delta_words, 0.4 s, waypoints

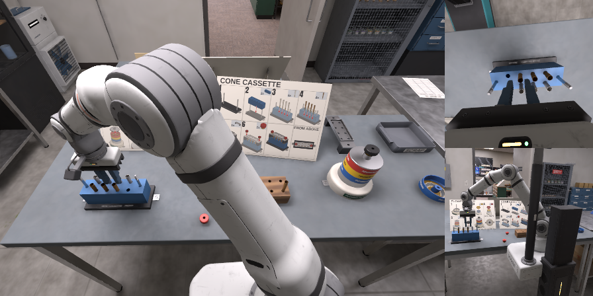R -333 545 375, 0 100 0, -100 0 -2, 23. Base. Camera 684, 0 73 68, 100 0 0

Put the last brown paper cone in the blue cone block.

R right 73 up 28 away 2 B500500500
